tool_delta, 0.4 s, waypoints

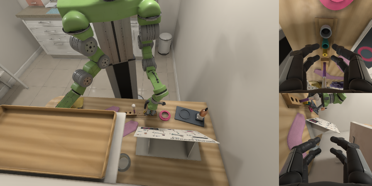R -310 733 296, 99 9 -14, 7 -99 -14, 25, tips 18 -21 146, 18 21 147, -18 21 147, -18 -21 146. L 37 847 448, -30 95 0, 1 0 -100, 32, tips 18 24 147, 18 -24 146, -18 -24 146, -18 24 146. Base. Camera 1706, -2 81 59, 100 3 0

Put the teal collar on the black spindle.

R500500500500500500499t500501500i500501500m500500500r500501500 L503499510500501500502t500501500i500498500m500498500r500502500 B500500500
